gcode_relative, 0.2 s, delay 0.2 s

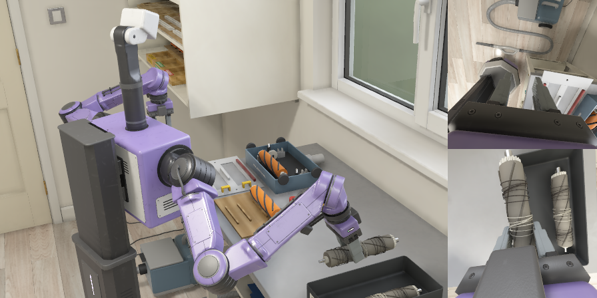R 295 -614 117, 33 -10 -94, -30 -95 -1, 44. L 355 380 157, 0 0 -100, 94 -33 0, 42. Base. Camera -694 -1432 964, 55 74 -40, 79 -61 -6

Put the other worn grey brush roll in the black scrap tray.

T1 G91 G1 X-7.7 Y-19.0 Z-7.5 A0.0 B0.0 C0.0 S30.3
